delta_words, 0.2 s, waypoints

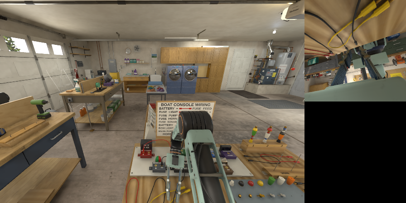R 101 615 343, -17 61 -78, 98 0 -22, 30. Base. Camera 683, 0 34 94, 100 0 0

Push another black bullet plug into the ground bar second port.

R down 9 tipaway 0 B500500500
